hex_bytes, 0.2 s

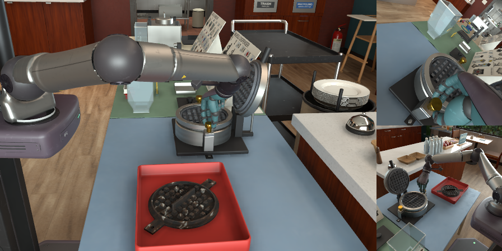R 80 470 993, 0 100 0, -35 0 94, 18, tips 9 30 124, 24 64 126, 6 63 125, -10 40 59, -21 39 53. Base. Camera 581, 1 44 90, 100 -2 0

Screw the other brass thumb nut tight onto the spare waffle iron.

80180B7FD809808805F758198097F58007F27F48008008008008008007FC80B7F0800800800
